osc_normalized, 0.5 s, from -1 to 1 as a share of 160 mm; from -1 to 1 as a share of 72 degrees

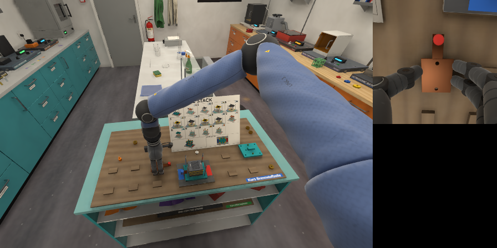R 625 112 31, 0 0 -100, -100 -8 0, 50, tips 0 -33 175, 15 39 178, -15 40 178. Base. Head -4 42. Camera 140 -8 756, 74 -5 -67, -6 -100 0

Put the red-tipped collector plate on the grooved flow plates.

[-0.002, -0.009, 0.233, 0.000, 0.000, 0.000, 0.54, 0.000, 0.000, 0.000, 0.000, 0.000, 0.000, 0.000, 0.000, 0.000, 0.000, 0.000, 0.000, 0.000, 0.000]
